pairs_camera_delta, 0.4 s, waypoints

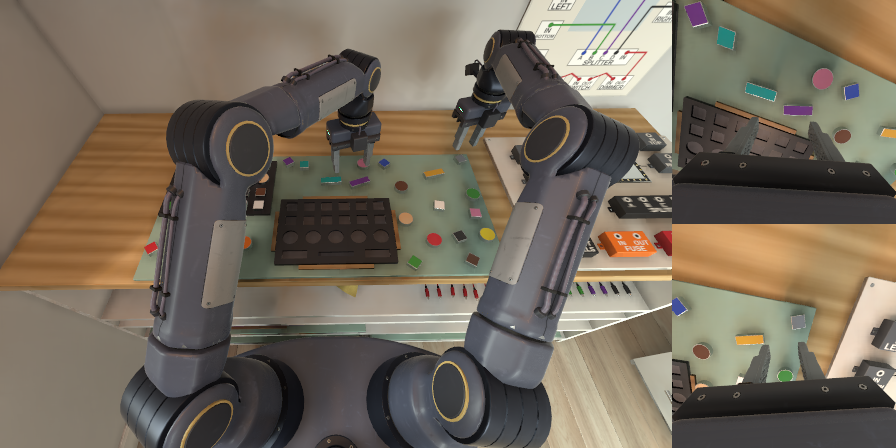R 333 -210 747, 0 56 83, 96 -24 16, 38. L 38 -149 714, 0 56 83, 95 -26 17, 68. Base. Head -1 56. Camera 610, 0 -55 -84

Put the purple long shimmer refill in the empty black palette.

R: position x=+24 y=+10 z=+61 rotation rx=+0.5 ry=-1.9 rz=-3.2 | L: position x=+27 y=+21 z=+47 rotation rx=+0.3 ry=-2.1 rz=-3.3 | base forward=+0 left=+0 turn_left=+0.0
